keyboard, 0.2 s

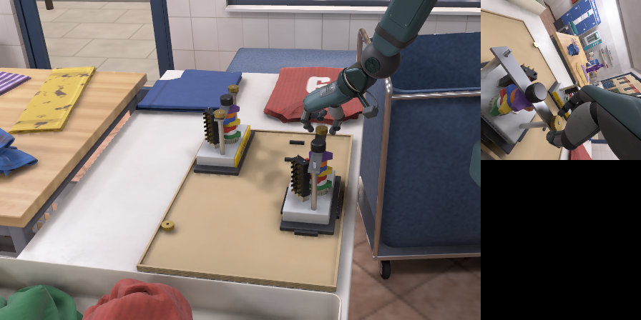R 149 641 1185, 6 93 36, -97 -3 24, 20, tips 15 23 124, 15 71 125, 7 44 74. Base. Camera 805, -3 52 86, 100 5 0

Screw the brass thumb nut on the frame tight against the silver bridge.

> a1 s2 x4 thumb 0 5 0 index 0 -4 0
